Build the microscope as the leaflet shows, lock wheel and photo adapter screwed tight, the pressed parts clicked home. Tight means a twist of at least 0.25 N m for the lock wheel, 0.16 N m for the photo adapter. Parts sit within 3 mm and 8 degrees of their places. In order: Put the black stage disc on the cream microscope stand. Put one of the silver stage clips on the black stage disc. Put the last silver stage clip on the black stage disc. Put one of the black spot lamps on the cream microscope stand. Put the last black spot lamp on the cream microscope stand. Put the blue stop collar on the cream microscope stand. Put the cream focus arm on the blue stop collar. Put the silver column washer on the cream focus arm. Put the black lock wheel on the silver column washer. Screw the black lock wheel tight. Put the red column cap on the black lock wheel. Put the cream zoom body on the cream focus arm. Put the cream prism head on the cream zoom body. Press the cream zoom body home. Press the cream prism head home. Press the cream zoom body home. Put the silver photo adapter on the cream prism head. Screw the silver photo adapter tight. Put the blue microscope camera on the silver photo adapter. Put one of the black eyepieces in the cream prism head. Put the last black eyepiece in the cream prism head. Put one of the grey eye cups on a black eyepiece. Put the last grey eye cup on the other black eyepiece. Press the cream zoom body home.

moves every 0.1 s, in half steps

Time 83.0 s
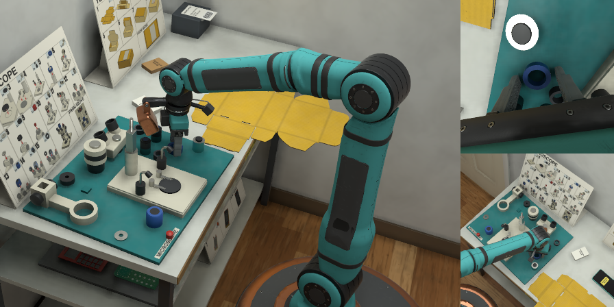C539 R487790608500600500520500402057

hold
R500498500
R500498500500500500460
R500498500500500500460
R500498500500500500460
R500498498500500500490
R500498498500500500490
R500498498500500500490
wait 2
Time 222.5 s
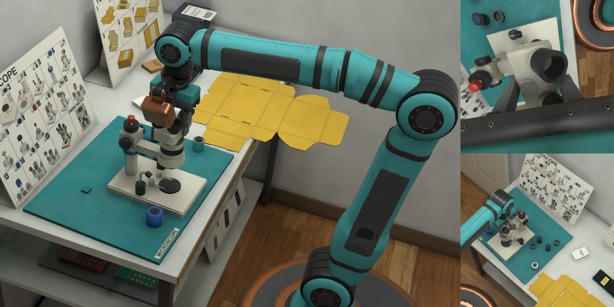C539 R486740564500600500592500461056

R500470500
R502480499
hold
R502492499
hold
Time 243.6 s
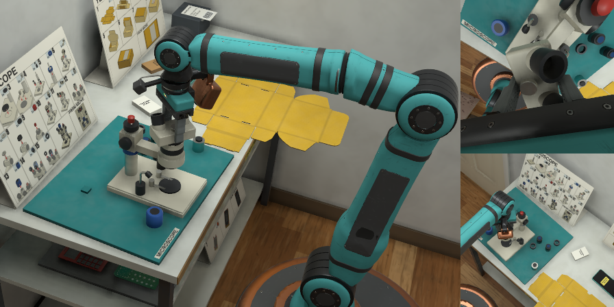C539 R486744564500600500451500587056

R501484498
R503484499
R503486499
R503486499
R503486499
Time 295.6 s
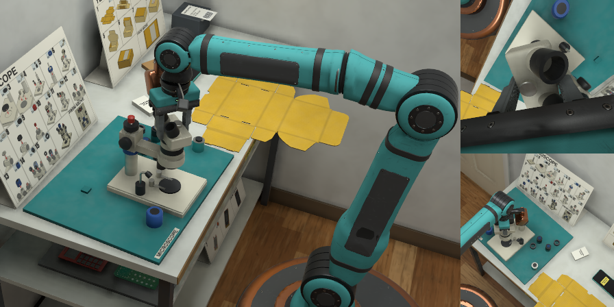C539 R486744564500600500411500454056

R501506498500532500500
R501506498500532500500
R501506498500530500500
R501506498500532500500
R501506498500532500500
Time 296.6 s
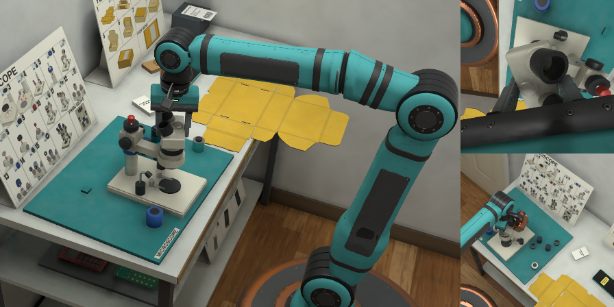C539 R486744564500600500400500494056

R502506498500532500500
R500506498500532500500
R502506498500532500500
R500506498500532500500
R500506498500530500500
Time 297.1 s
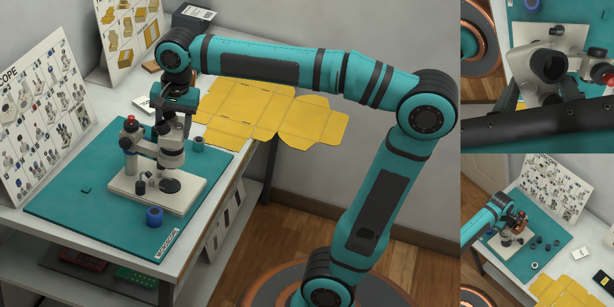C539 R486744564500600500401500516056

R500506498500530500500
R500506498500530500500
R502506500500532500500
R499506498500532500500
R499506498500532500500
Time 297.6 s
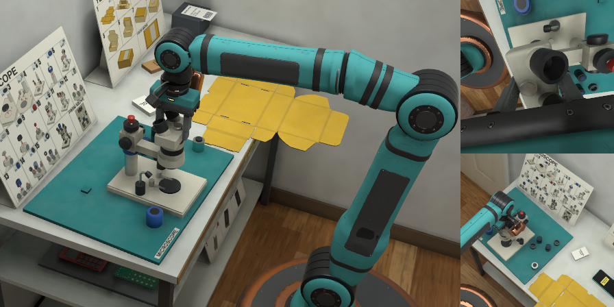C539 R486744564500600500407500536056

R499506498500530500500
R500506500500532500500
R500506500500532500500
R500506500500532500500
R500506500500530500500
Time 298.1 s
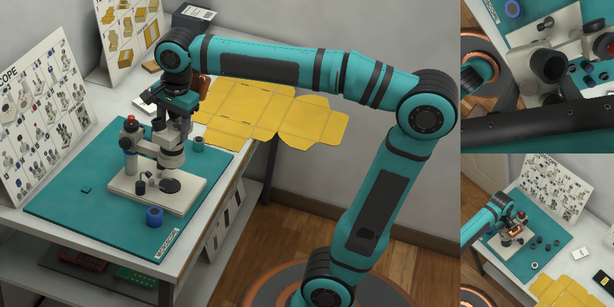C539 R486744564500600500416500554056

R502506499500530500500
R502506499500530500500
R502506499500532500500
R502506499500532500500
R501506499500530500500
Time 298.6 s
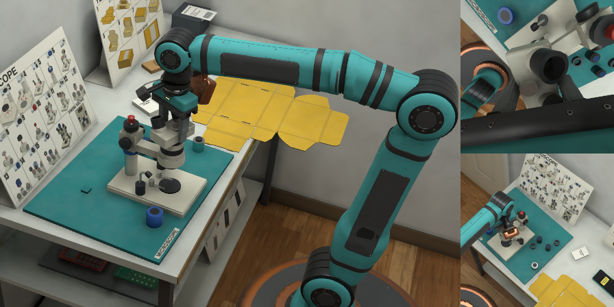C539 R486744564500600500429500571056

R501506499500530500500
R501506499500532500500
R501506498500532500500
R501506498500532500500
R500506500500532500500
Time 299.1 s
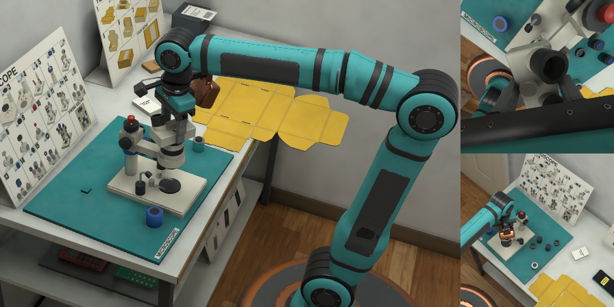C539 R486744564500600500445500584056

R500506500500530500500
R500506500500530500500
R500506500500522500500
hold
hold
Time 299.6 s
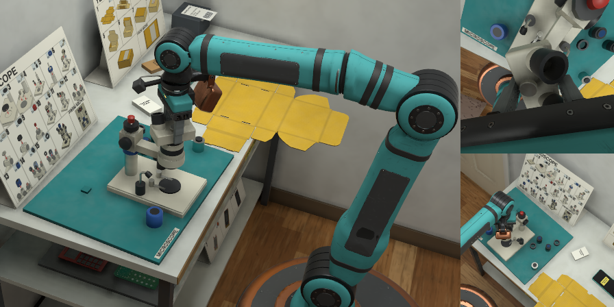C539 R486744564500600500460500592056

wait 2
R500500500
R500494500
R500488500
R500482500500500500500
R502482501501490503500
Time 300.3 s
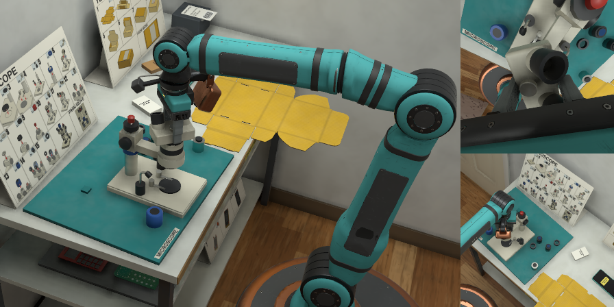C539 R485744564501600500461500592056

R503482499501474503500
R503486499501456503500
R503490499499440502500
R503490499499426502500
R503492499500414500500
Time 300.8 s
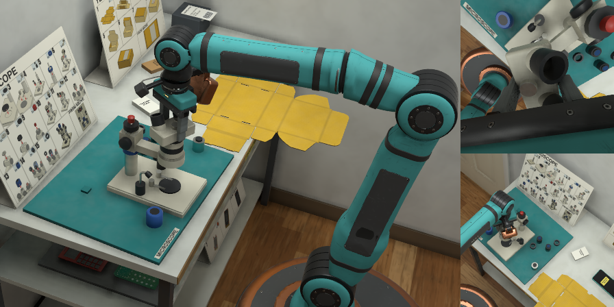C539 R486743564500600500430500572056

R501492498502408501500
R501492499500406500500
R502492499500406500500
R502492499500406500500
R502492499501406502500
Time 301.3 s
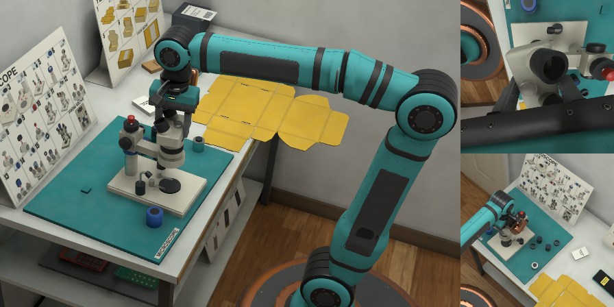C539 R485743564500600500401500513056

R502492500500404502500
R502492500500404502500
R502492500500404500500
R502492498500404500500
R503492499500404500500
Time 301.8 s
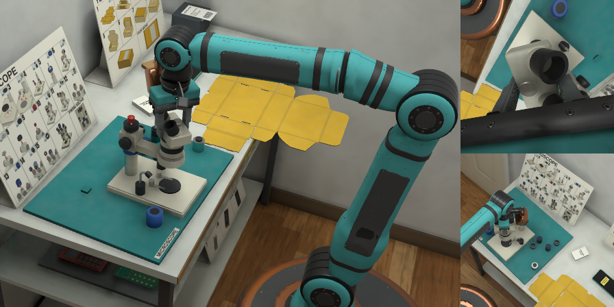C539 R486743564500600500415500448056

R503492499500406500500
R503492500500406500500
R501494499500406500500
R502494499498404501500
R502494499498404501500
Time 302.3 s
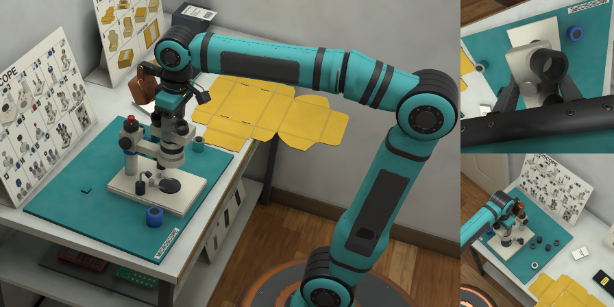C539 R486743564500600500466500406056

R502492499500404500500
R502492499500404500500
R502492500500404500500
R502492500500404500500
R502492498500404500500
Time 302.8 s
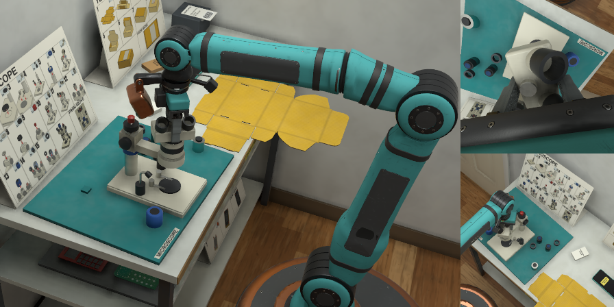C539 R486743564500600500533500406056

R502492499500406500500
R503492499498406499500
R503492499498412499500
R503494500500420500500
R503494500500434500500
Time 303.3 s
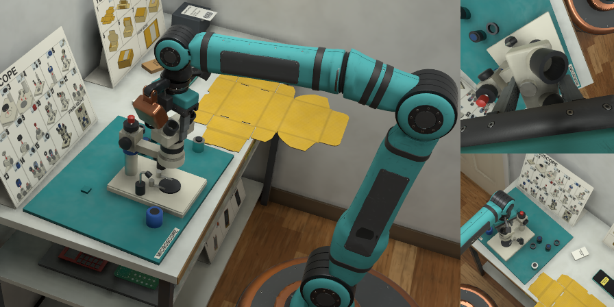C539 R486743564500600500582500443056

R503494500500450500500
R502494499500470500500
R502496499
R502498499
R502500499502498499500
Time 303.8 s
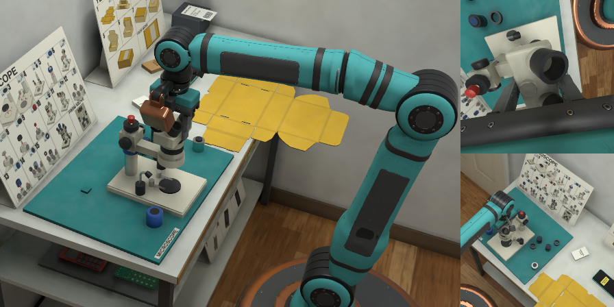C539 R486744564500600500591500458056

hold
hold
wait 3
R502496499500498500500
R503496501500496500500
hold
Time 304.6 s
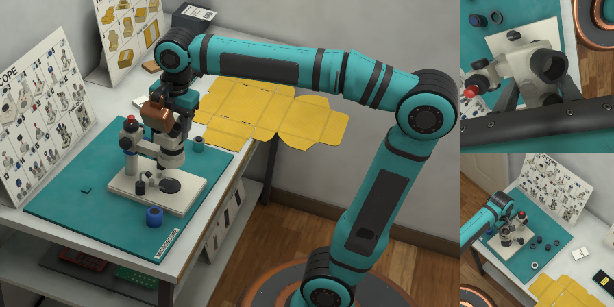C539 R486744564500600500591500459056

R502502499500498500514
R502502499500500500511
hold
hold
hold
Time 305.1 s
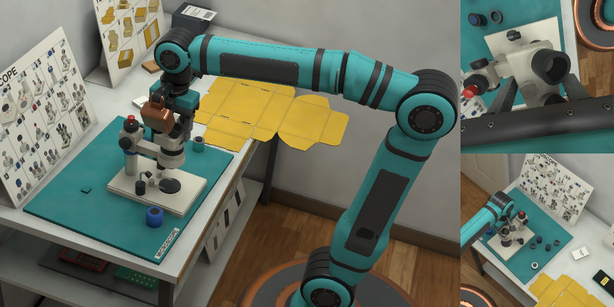C539 R486745564500600500592500460067

hold
R502500499
R502504499
R502508499
R503510501
R503512501
R503514501
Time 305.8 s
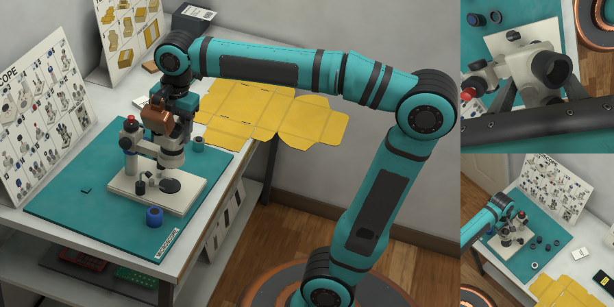C539 R486746564500600500592500460067

R502514499
R502514499
R502512499
R502510499
hold
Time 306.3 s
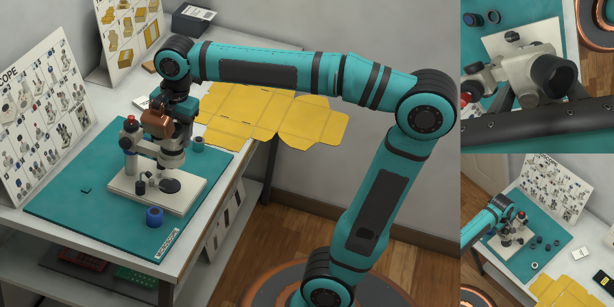C539 R486750564500600500592500460067

hold
hold
R502498499500500500460
R502498499500500500460
R502498499500500500460
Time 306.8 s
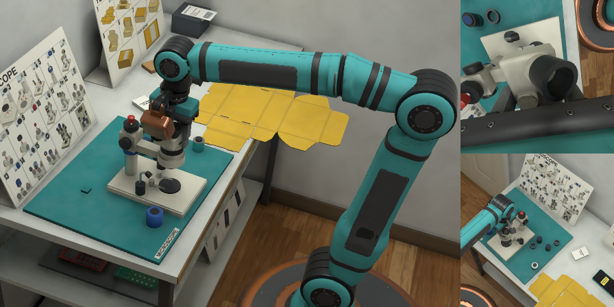C539 R486750564501600500592499460058

R502496499500500500490
R502496499501500502490
R502496499501500502490
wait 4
R502498499
R502500499
R502502499
R502504499
R502508499
R502510499
R502512499
R502514499
R502516499
R503518501
R503520501
R502498499500500500500
hold
hold
hold
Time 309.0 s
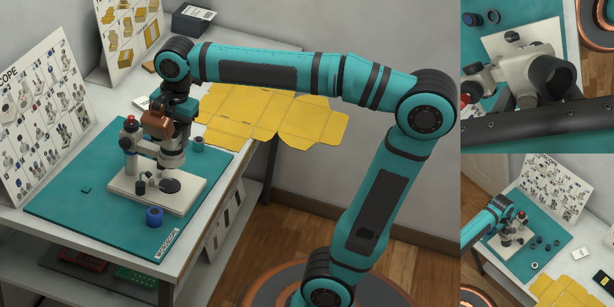C539 R486750564500600500592500460058

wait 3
R503496501
hold
R503492501
hold
R502488499
R502486499
R502484499
R502482499
hold
R502480499
R502486499
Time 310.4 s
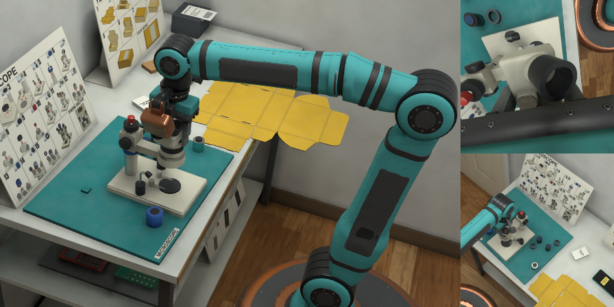C539 R486749564500600500592500460058

hold
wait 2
R502488499500498500500
R502488499500490500500
R502488499500482500500
R502492499500476500500
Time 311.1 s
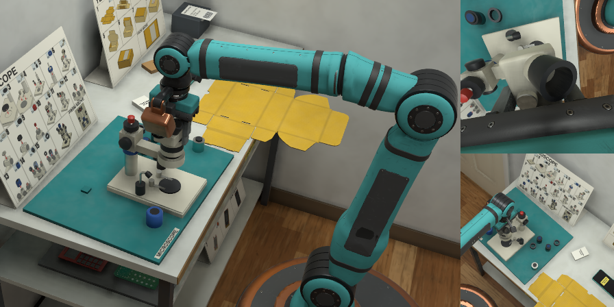C539 R486748564500600500593500464058

R502492499500476500500
R502492499500474500500
R502492499500476500500
R502494499
R502498500500492500500
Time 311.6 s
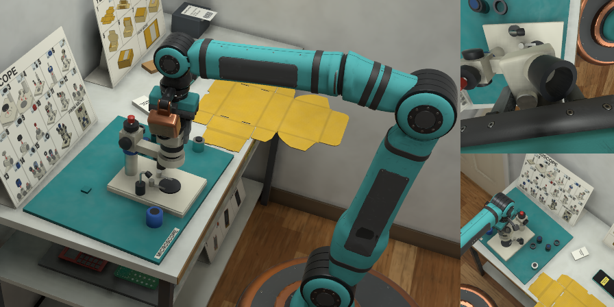C539 R486748564500600500598500480058

hold
R502498500
R502498500
hold
R502498500
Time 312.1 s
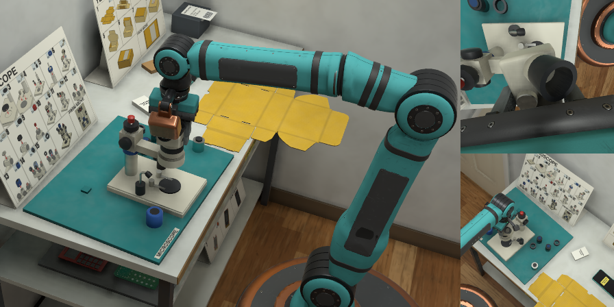C539 R486749564501600500598499481058

hold
R502498500
hold
R502498500
hold
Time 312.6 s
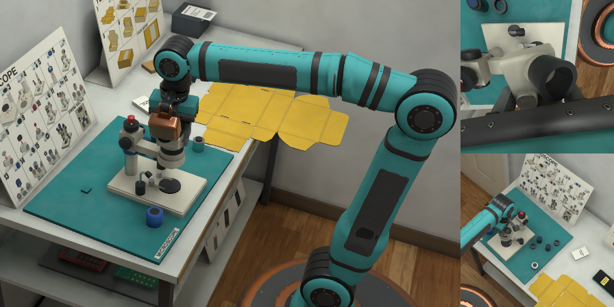C539 R486750564500600500598500481058

R502498500
hold
R502500500
R502502500
hold
R502504500
R502504500
hold
R502506500
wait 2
R502502500
R502504500500500500515
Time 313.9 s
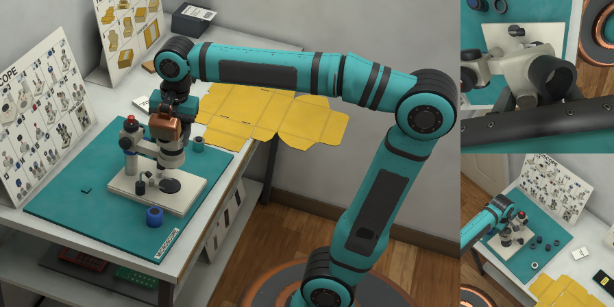C539 R486750564500600500598500481058

R502504500500500500509
hold
hold
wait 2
R502490500
R502484500
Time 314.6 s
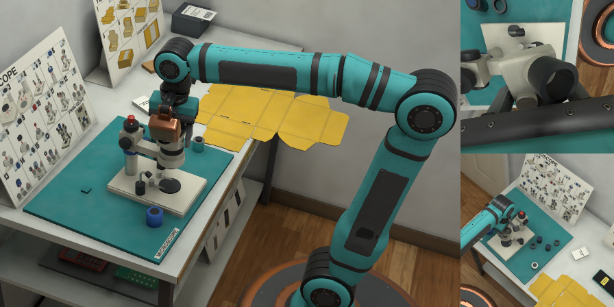C539 R486751564500600500598500481067

R502478500500498500500
R502478500
R502476500
R502478500500498500500
R502482500
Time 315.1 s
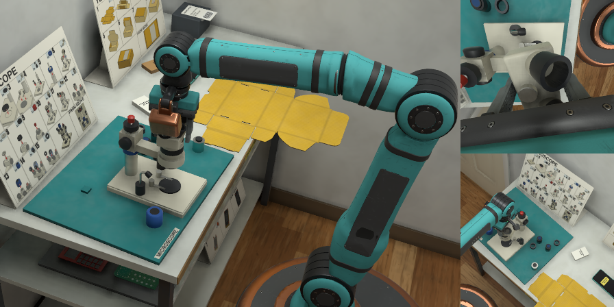C539 R486747564500600500598500482067

hold
hold
R502498500500500500460
R502498500500500500460
R502498500500500500460
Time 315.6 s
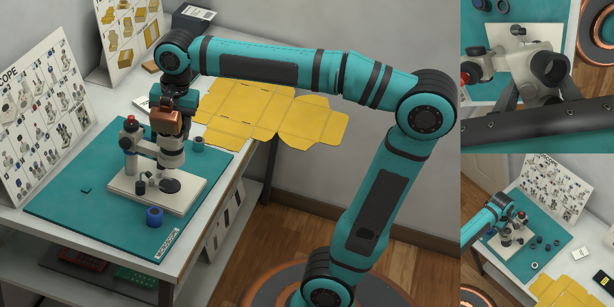C539 R486746564500600500598500483056

R502498500500500500490
R502498500500500500490
R502498500500500500490
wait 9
R502496500500500502500
R502494500501500504500
hold
R502492500
hold
hold
hold
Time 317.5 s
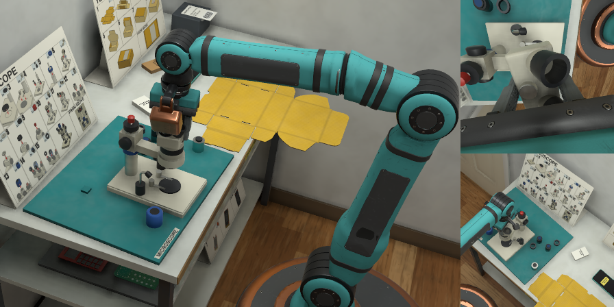C539 R486745564499600500598501483056

R502494500501500504500
hold
R502492500501500506500
hold
hold
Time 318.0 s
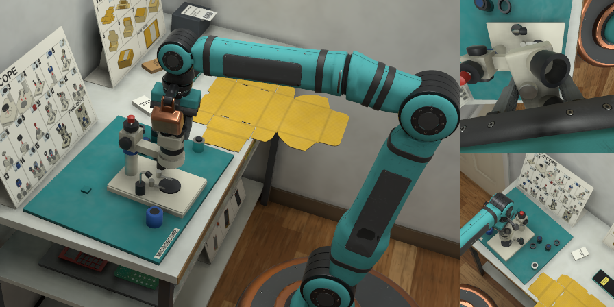C539 R486745564498600500598502483056

hold
hold
R500494500501500504500
R500494500501500506500
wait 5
R500494500501500506500
R500494500501500508500
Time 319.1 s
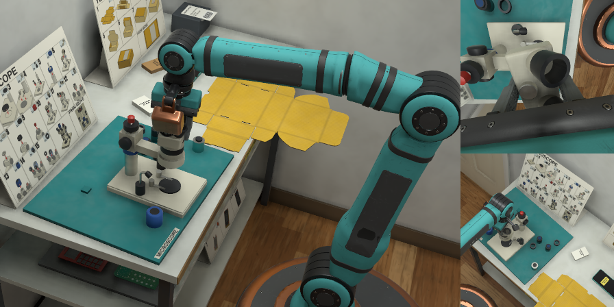C539 R486745564497600500598503483056

hold
hold
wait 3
R498494500501500508500
R500494500502500510500
hold
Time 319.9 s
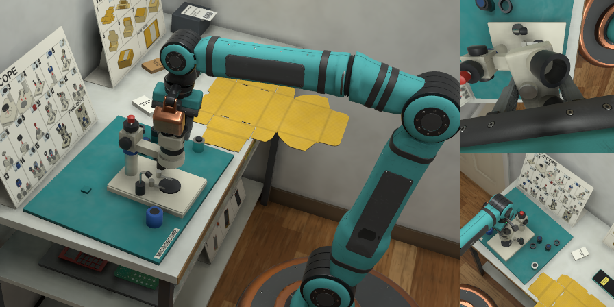C539 R486745564495600501598505483056

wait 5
R498494500
R498492500
hold
R498490500
R498488500
hold
R498486500
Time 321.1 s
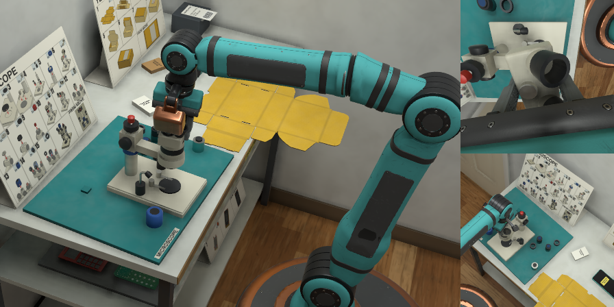C539 R486745564493600501598507483056

hold
R502492500
R502492500
hold
R502492500
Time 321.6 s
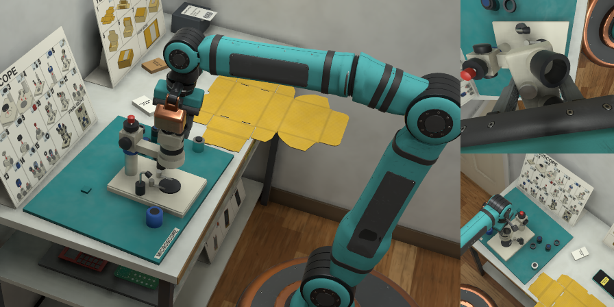C539 R486743564492600501598508483056

hold
hold
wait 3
R502494500499500496500
R502492500498500490500
R502490500498500486500
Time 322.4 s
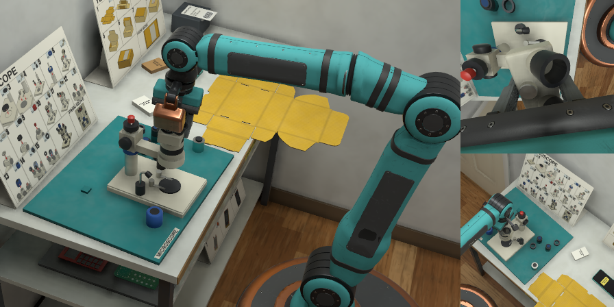C539 R486743564495600501598505483056

R502490500498502486500
R502490498498512490500
R500494498499526494500
R502496498500534498500
R501496498500536500500
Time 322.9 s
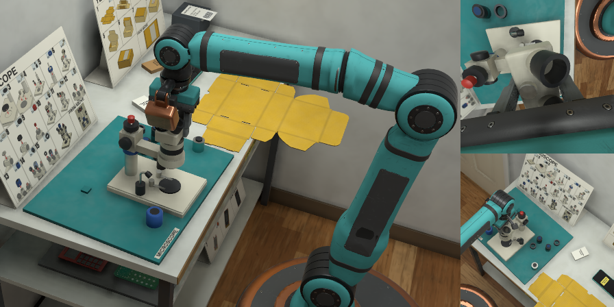C539 R486743564500600500595500470056

R503494497500526500500
hold
R502496499500506500500
hold
hold
hold
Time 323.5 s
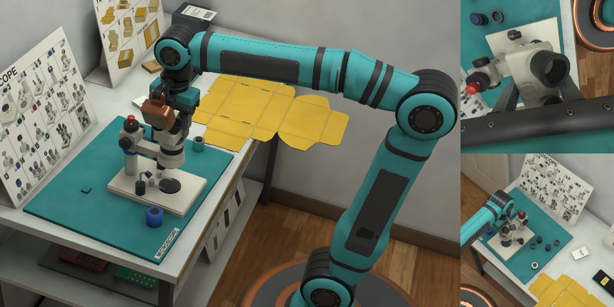C539 R486742564500600500592500461056

hold
R501498502501498502500
R501500502
R501502502
R502502499
R502504499
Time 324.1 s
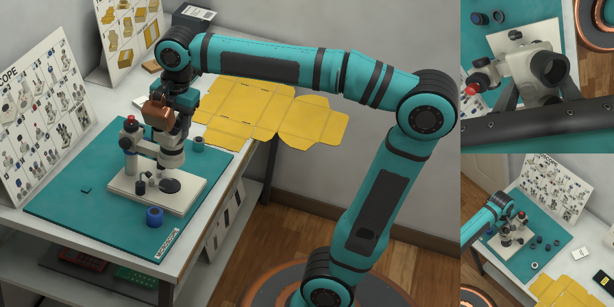C539 R486744564500600500592500462056

R502504499
R502504499
R502498499
R502498499
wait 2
R503498501
hold
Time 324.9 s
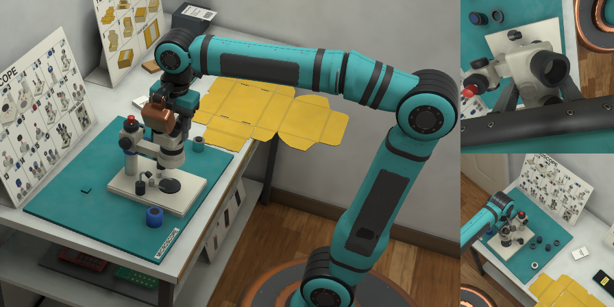C539 R486745564500600500592500462056

R502498499
R502498499
hold
R502500499
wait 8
R502500499
hold
hold
hold
R502502499
hold
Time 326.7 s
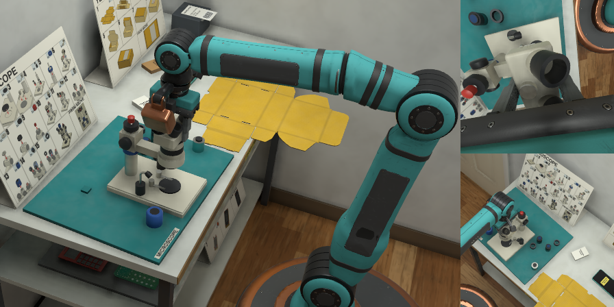C539 R486745564500600500592500462056

hold
hold
hold
R502502499
hold
hold
hold
R502504499
hold
hold
R500506500
hold
hold
hold
hold
hold
hold
hold
hold
R500504500
hold
R502502499
hold
hold
R502500499
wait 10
R502498499
hold
R502496499
hold
R502494499
hold
R502492499
hold
R503490501
hold
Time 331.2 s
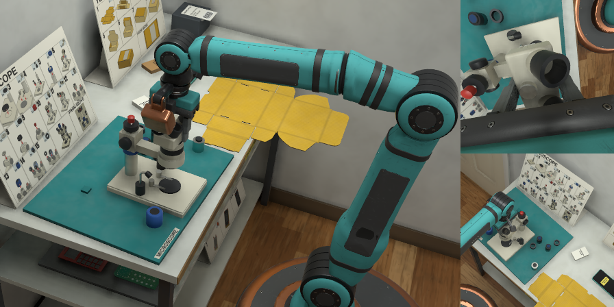C539 R486745564500600500592500462056

hold
R502490499
hold
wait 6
R502490499
hold
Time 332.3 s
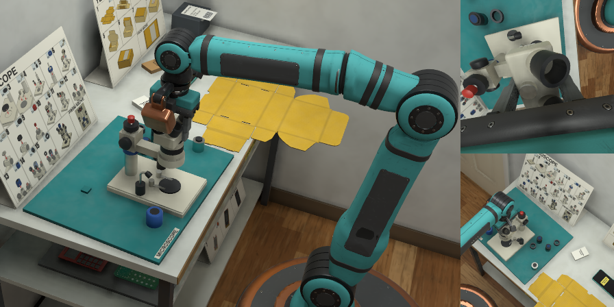C539 R486745564500600500592500462056

hold
hold
R502494499
hold
R502496499
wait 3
R502494499
hold
hold
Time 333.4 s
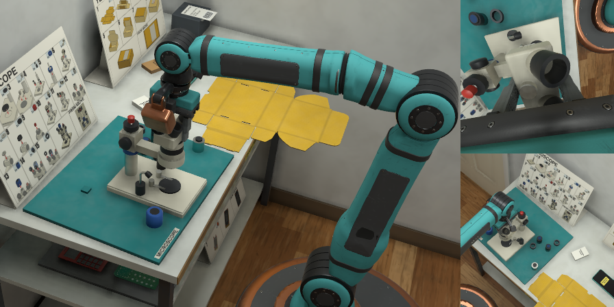C539 R486745564500600500592500462056

hold
R502496499
hold
hold
hold
hold
R502498499
hold
hold
hold
hold
hold
R502500499
hold
hold
hold
hold
hold
R502500499
hold
hold
hold
hold
R502502499
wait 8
R502496499
hold
hold
hold
hold
hold
hold
hold
R502498499500500500514
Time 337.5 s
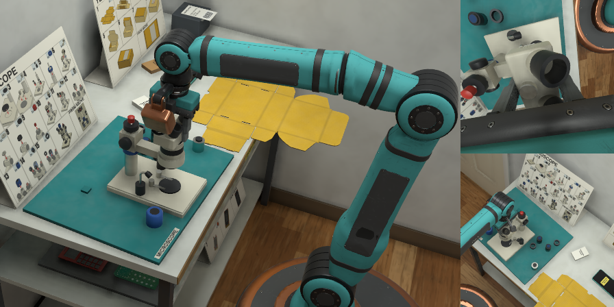C539 R486745564500600500592500462058

R502498499500500500511
hold
hold
R502500499
R502506499
R502512499
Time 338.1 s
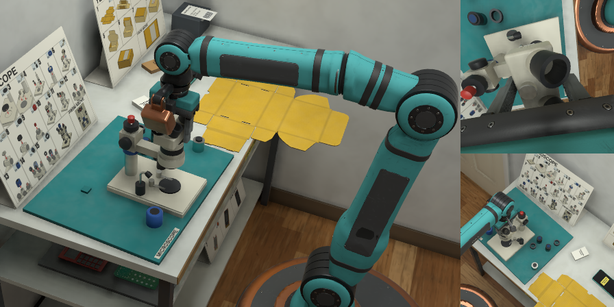C539 R486746564500600500592500462067

R502518499
R503520501
R503518501
R502516499
hold
